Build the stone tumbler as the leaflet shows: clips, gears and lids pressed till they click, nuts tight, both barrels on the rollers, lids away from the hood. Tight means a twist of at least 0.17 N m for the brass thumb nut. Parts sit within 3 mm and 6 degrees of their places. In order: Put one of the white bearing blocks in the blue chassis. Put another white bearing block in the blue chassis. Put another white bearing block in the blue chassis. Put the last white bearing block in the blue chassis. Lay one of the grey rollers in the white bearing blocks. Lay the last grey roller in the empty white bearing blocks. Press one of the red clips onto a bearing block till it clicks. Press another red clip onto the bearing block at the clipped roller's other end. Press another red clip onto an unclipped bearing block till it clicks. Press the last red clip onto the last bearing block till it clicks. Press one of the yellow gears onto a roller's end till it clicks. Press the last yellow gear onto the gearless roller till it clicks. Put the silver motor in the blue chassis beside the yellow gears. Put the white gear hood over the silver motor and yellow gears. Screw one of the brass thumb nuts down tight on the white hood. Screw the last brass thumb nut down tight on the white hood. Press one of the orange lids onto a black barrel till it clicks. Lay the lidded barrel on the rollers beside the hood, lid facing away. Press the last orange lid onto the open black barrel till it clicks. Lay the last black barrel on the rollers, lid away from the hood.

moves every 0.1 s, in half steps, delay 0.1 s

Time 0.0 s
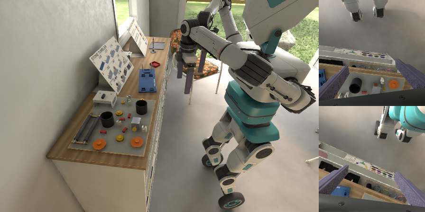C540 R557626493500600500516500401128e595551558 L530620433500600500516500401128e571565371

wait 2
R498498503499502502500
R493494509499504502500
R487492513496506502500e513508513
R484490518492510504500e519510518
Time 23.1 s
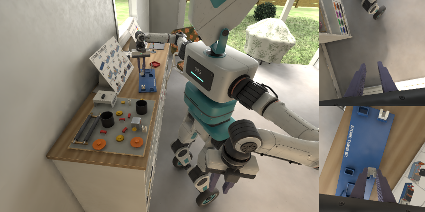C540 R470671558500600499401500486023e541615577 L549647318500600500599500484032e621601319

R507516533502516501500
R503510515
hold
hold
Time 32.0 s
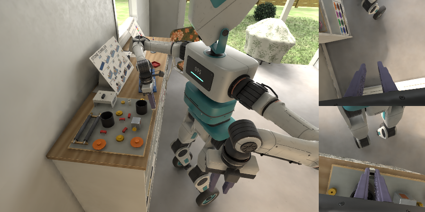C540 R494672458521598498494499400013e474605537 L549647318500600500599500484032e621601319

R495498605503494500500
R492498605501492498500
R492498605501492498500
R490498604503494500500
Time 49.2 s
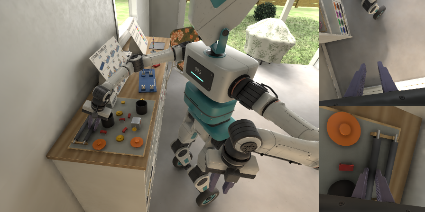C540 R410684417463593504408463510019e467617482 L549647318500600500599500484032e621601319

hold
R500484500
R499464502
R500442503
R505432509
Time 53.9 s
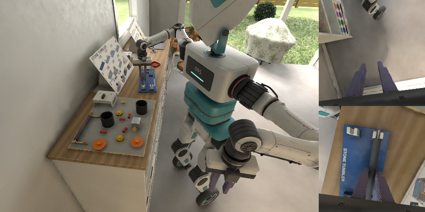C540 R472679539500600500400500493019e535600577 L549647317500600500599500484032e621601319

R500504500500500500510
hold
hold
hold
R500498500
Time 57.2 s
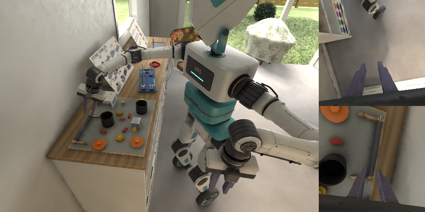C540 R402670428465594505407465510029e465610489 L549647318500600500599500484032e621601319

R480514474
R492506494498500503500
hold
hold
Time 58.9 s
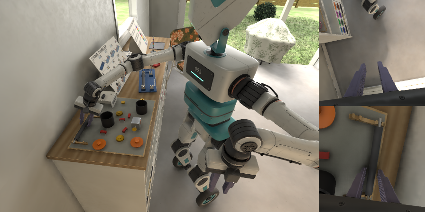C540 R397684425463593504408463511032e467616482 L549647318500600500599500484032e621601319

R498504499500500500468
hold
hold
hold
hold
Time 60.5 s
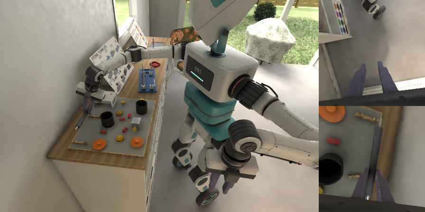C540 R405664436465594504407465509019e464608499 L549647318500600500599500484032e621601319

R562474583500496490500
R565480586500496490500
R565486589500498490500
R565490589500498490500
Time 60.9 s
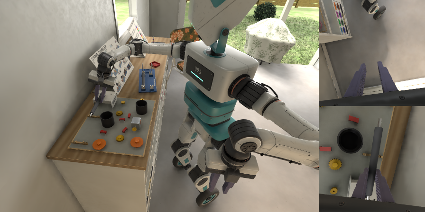C540 R419659454470595502405470507019e467607521 L549647318500600500599500484032e621601319

R565492586500496490500
R567494587500496490500
R567494587500498490500
R567496587500498490500
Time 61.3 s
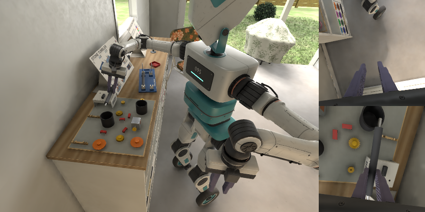C540 R433658473476597501403476504019e476607541 L549647318500600500599500484032e621601319

R567498587500496490500
R565500589502496491500
R565502589502498491500
R567504587500498490500
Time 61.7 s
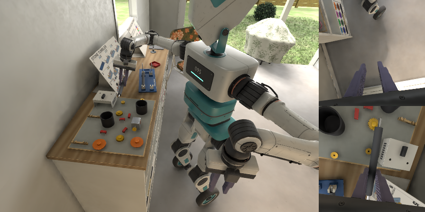C540 R449658495482598501402482501019e491605559 L549647318500600500599500484032e621601319

R567504587500496490500
R564506587500496490500
R564508587500498490500e602490551
R564510587502498491500e608494543
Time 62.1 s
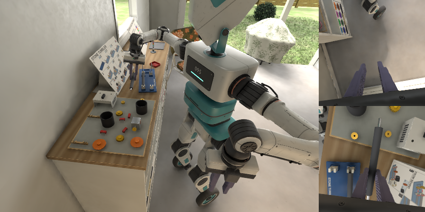C540 R463660514488599500401488499019e513602572 L549647318500600500599500484032e621601319

R565512586501496493500e612494532
R565514586499496492500e612496522
R563520585500496490500
R560526582502498491500
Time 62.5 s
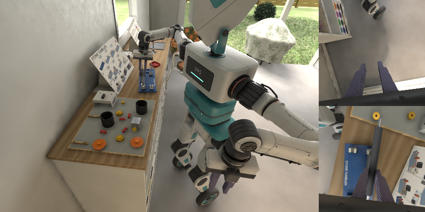C540 R475663531493600500400493496019e538601578 L549647318500600500599500484032e621601319

R558534575501498493500
R551538565501496493500
R534538547501496493500e545498494
R519532528e521502496
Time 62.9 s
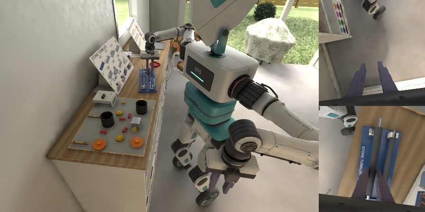C540 R486671545499600500400499493019e554600576 L549647318500600500599500484032e621602319

R507516511e508502499
R502504501501500498500e499504502
Re496504502
hold
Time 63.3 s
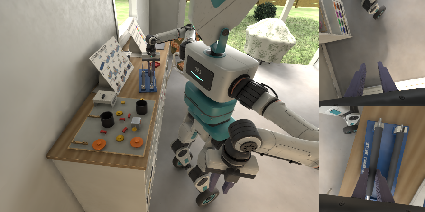C540 R487673546500600500400500493019e555600576 L549647318500600500599500484032e621601319

hold
hold
R500502500
R502508501
R502516501
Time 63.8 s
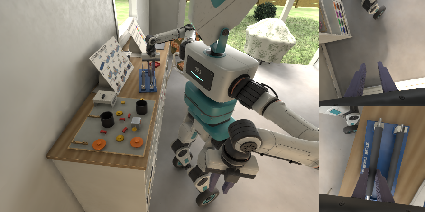C540 R487674546500600501400500493019e555600576 L549647318500600500599500484032e621601319

R500522500
R500522500
R500518500
R500510500
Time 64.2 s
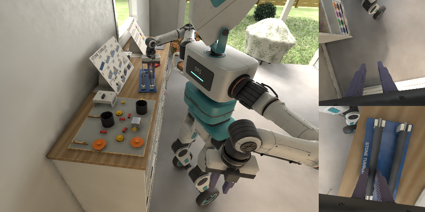C540 R487679546500600501400500493019e554600577 L549647318500600500599500484032e621601319

hold
R500502500
hold
R500502500500500500510
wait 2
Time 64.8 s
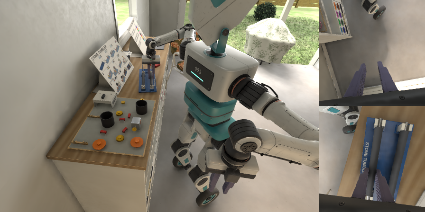C540 R487679546500600500400500493019e554600577 L549647318500600500599500484032e621601319

hold
R500498500
R500482500
R501464498
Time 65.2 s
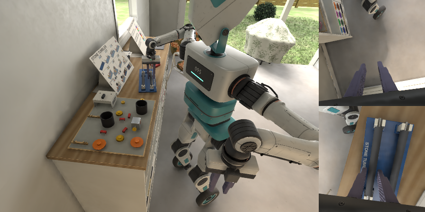C540 R487678546500600500400500493029e554600577 L549647318500600500599500484032e621601319

R499452494
R495448484500496500500
R489458461500490500500e471508505
R483474437500486500500
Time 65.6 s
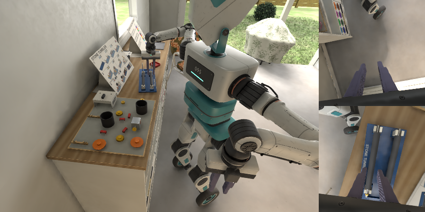C540 R486668542500600501401500490029e552600577 L549647318500600500599500484032e621601319

R478488417500480500500
R477498406498478499504
R476500400498476499500
R475500399500476500500
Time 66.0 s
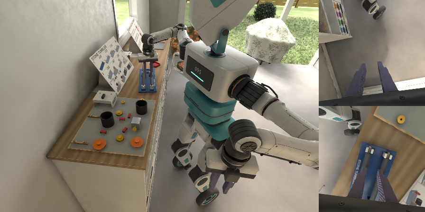C540 R481666522500600500403500474033e532601577 L549647318500600500599500484032e621601319

R475500399500476500500
R475500399497476500500
R475500402497476500500
R475502402500476500504
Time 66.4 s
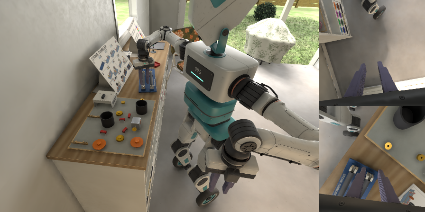C540 R475666500500600501410500457033e505604569 L549647318500600500599500484032e621601319

R473502401500478500500
R475500399497476500500
R476500400497476500500e417506421
R475500402499476502500
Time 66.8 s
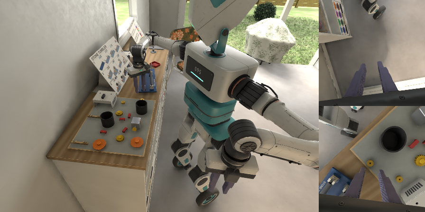C540 R470666478501600500419501441037e483607551 L549647318500600500599500484032e621601319

R473500401499476502500
R476500400499476502505
R476500400499476502500
R475500399497476500500
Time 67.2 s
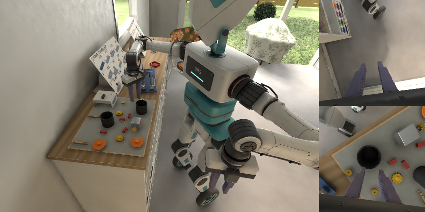C540 R465666456500600501431501427037e470608530 L549647318500600500599500484032e621601319

R473500401497478500500
R475502402499478502500
R475502402499476502500
R475502402499476502504
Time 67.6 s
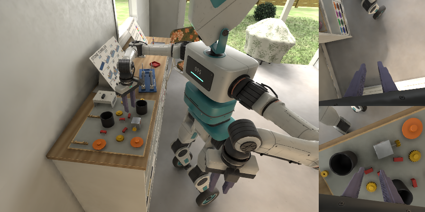C540 R459667434501600501445501416042e464609508 L549647318500600500599500484032e621601319

R476506410499478502500
R479516423497482500500
R483534447497488500500
R491550470499492502500
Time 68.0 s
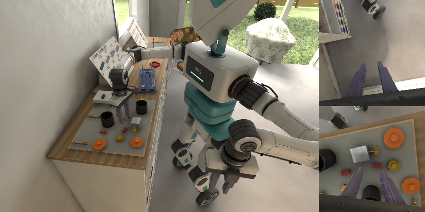C540 R455670417501600501457501410046e465610491 L549647317500600500599500484032e621601319

R496552489
R498542499
R499524502
hold
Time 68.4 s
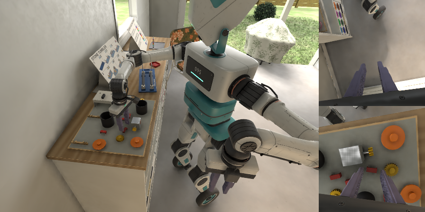C540 R455679416500600501459501409046e465614490 L549647318500600500599500484032e621601319

hold
hold
R498512499
R497524500
R499530502
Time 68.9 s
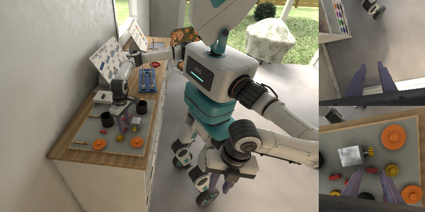C540 R455681416500600500458500409046e465615490 L549647318500600500599500484032e621601319

R499526502
R500516500
hold
hold
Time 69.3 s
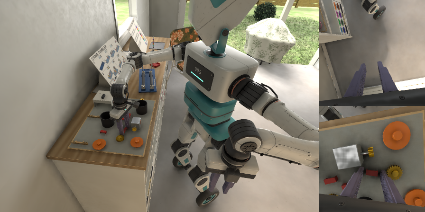C540 R454686416500600500458500409046e466617490 L549647318500600500599500484032e621601319

R502500501500502500460
R500500500500502500460
R500500500500500500460
hold
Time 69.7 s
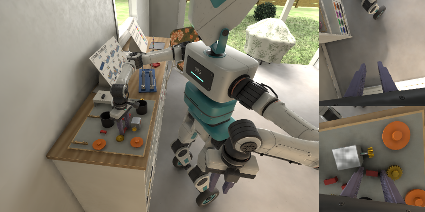C540 R454686416500600500458500409035e466617490 L549647318500600500599500484032e621601319

R500500500500500500465
hold
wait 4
R500482500
R502462501
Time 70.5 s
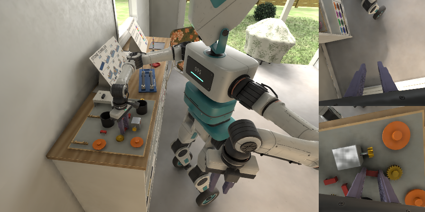C540 R454684416500600500458500409031e466616490 L549647318500600500599500484032e621601319

R501446508500502500500
R504442521500506500500
R508446542500514500500
R512458565500520500500
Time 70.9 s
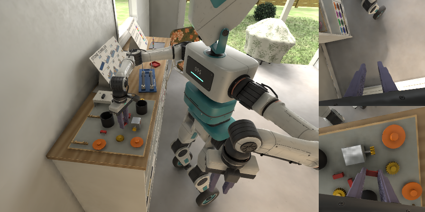C540 R455674419500600500455500411031e464611495 L549647317500600500599500484032e621601319

R516468583501526498500
R520478594501528498500
R520486599501530498500
R521490600501530498500e521492597
